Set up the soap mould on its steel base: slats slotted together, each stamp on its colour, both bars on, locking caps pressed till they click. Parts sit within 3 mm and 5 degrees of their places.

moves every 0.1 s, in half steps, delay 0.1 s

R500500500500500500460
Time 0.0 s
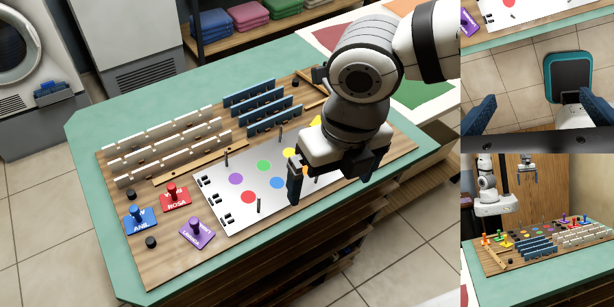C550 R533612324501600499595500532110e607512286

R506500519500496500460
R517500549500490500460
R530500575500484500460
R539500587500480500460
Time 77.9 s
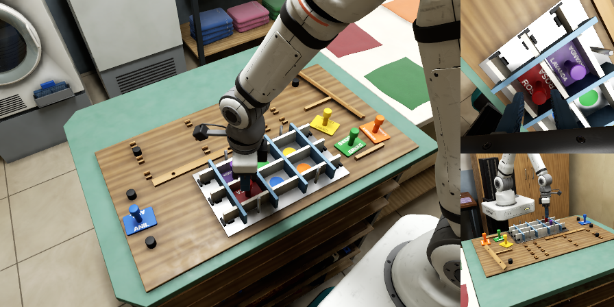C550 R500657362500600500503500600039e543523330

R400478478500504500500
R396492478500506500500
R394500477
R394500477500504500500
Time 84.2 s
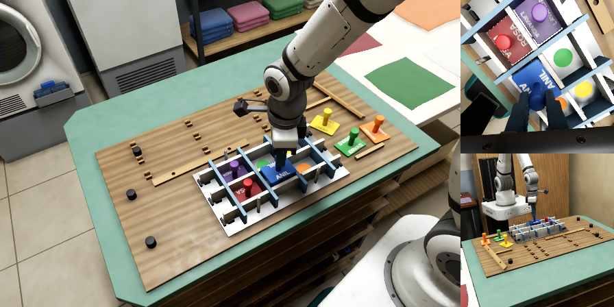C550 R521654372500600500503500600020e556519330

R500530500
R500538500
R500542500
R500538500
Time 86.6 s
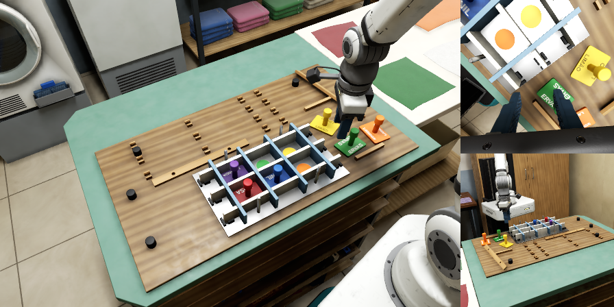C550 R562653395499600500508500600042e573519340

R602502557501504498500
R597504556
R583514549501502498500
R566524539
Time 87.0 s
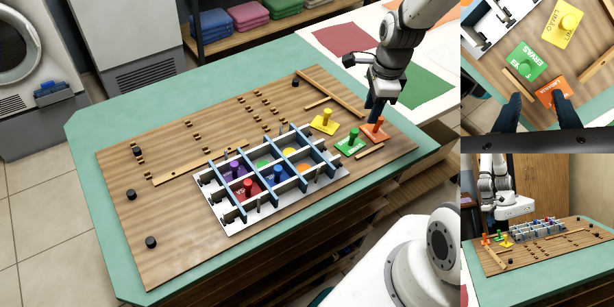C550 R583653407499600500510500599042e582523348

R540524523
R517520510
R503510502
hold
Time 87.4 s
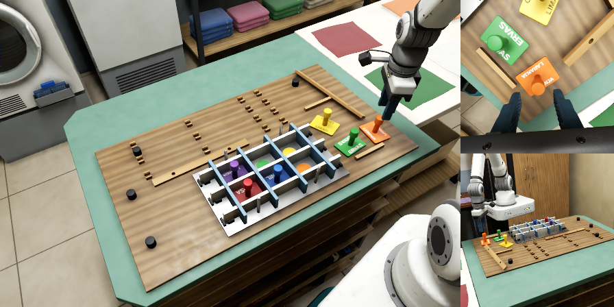C550 R592658413499600500511500599042e586527354

hold
R497522500
R496540502
R499542502
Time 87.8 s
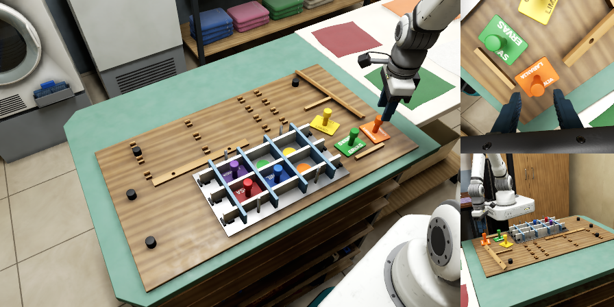C550 R592660413500600500511500599042e586527355

R500530500
R501520498
R500512500500500500468
R499506502
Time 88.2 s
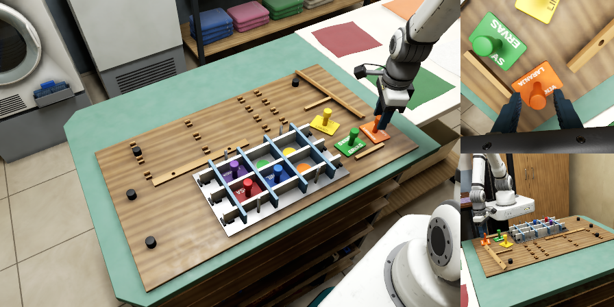C550 R592667413500600500511500599042e587531360

R500502500
hold
hold
hold
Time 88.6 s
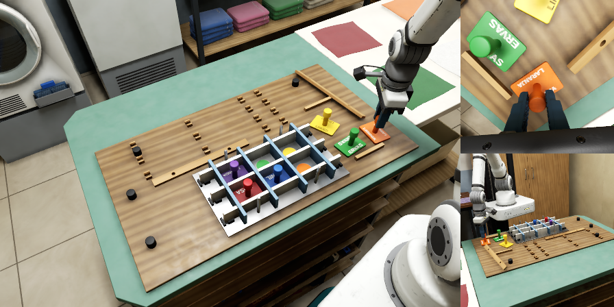C550 R592668413500600500511500599021e587531361

R500496500
R500472500
R500444500
R498414499
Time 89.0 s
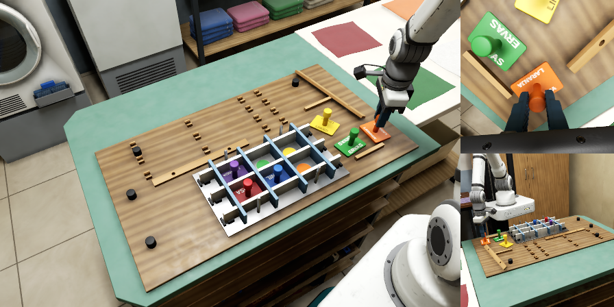C550 R592666413500600500511500599020e587530359

R495402497500504500500
R480416486500514500500
R461440475500528500500
R441466466499546502500
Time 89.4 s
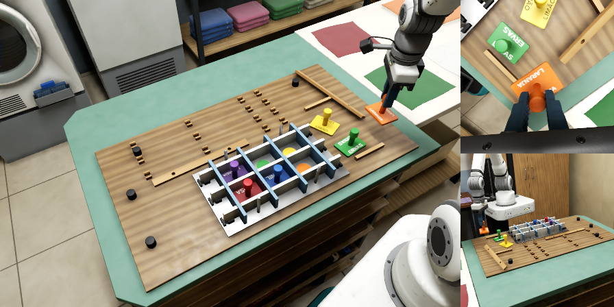C550 R590647412500600501515499599020e584522346

R427482458499560502500
R420494451499566502500
R417498448499570502500
R414500449499572502500
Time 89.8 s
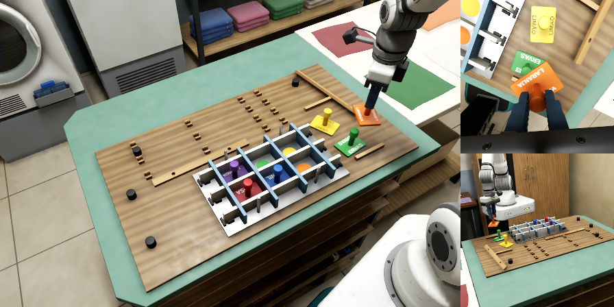C550 R576642403500600500553499585020e579518337

R413500450499572502500
R414500449500572503500
R415502450500570503500
R419506452500566503500
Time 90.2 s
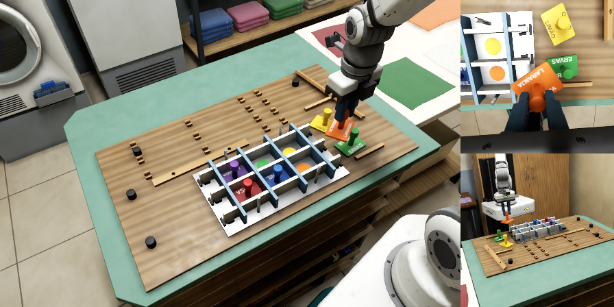C550 R557642392501600500589499545020e573516330

R427516458499562502500
R443530467499546502500
R460540477499530502500
R479536488
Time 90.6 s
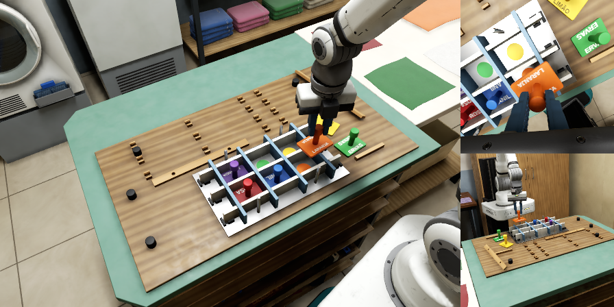C550 R542646383501600500600499504020e567516328

R493528495499504502500
R498518499
R500510500
hold
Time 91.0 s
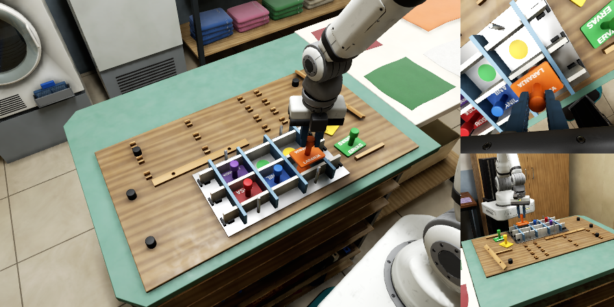C550 R539652382500600500600500497020e564518333

hold
hold
R499506502
R499512502
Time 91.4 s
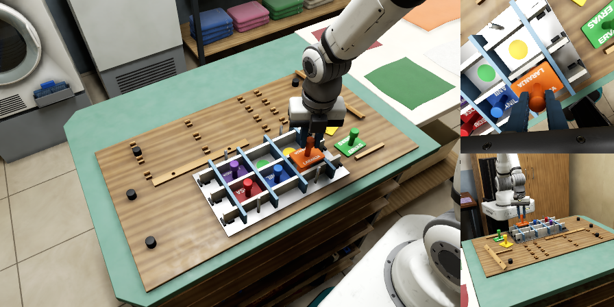C550 R539653382500600500600500497020e564518333

R500516500
R501520498
R500530500
R499538502502500501500
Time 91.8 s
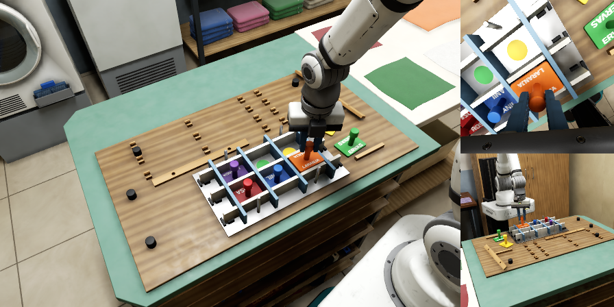C550 R539657382500600500600500497020e562519336

R500542500
R501538498
R501524498
R500508500
